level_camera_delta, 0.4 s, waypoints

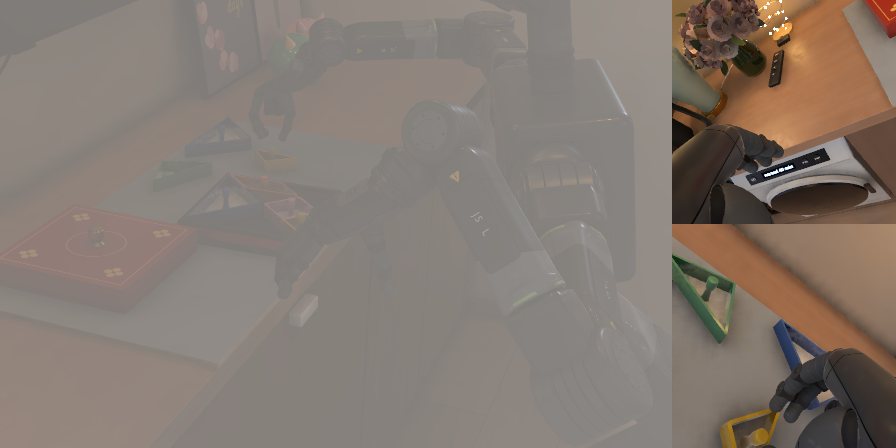R -96 753 2040, 0 100 0, -92 0 39, 27, tips 15 26 124, 24 68 125, 6 68 125, -10 40 66, -22 39 60. L 26 594 1120, 0 100 0, 100 0 -6, 96, tips 15 12 123, 21 -106 124, 4 -106 125, -13 -107 122, -28 -104 102. Base. Camera 837, 2 42 91, 100 -4 0

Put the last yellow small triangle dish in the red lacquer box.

R501526500500500500494t500506499i499498500m500496499r500500499l500500500 L500500499 B499501501
